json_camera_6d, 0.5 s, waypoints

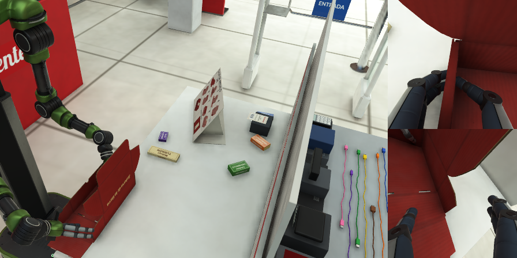R -445 404 1300, 77 22 59, 62 -4 -79, 126, tips 0 -76 145, 12 74 147, -12 74 147. L -325 246 1590, 60 71 38, -33 65 -69, 3, tips 0 11 142, 12 -9 145, -12 -9 146. Base. Camera 1261, 6 -76 -65
{"right": {"position": [-0.445, 0.404, 1.300], "rotation": [0.152, -0.974, 0.167, 0.616, -0.039, -0.787], "gripper": 0.126, "thumb": [0.000, -0.076, 0.145], "index": [0.012, 0.074, 0.147], "middle": [-0.012, 0.074, 0.147]}, "left": {"position": [-0.325, 0.246, 1.590], "rotation": [0.727, -0.287, -0.624, -0.332, 0.648, -0.685], "gripper": 0.003, "thumb": [0.000, 0.011, 0.142], "index": [0.012, -0.009, 0.145], "middle": [-0.012, -0.009, 0.146]}, "base": [0.000, 0.000, 0.000]}

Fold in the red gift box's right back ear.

{"right": {"position": [-0.447, 0.411, 1.365], "rotation": [0.663, -0.747, -0.050, 0.507, 0.497, -0.704], "gripper": 0.126, "thumb": [0.000, -0.075, 0.145], "index": [0.012, 0.074, 0.146], "middle": [-0.012, 0.073, 0.147]}, "left": {"position": [-0.327, 0.258, 1.600], "rotation": [0.713, -0.299, -0.634, -0.342, 0.641, -0.687], "gripper": 0.000, "thumb": [0.000, -0.005, 0.134], "index": [0.012, 0.006, 0.138], "middle": [-0.012, 0.008, 0.138]}, "base": [0.000, 0.000, 0.000]}
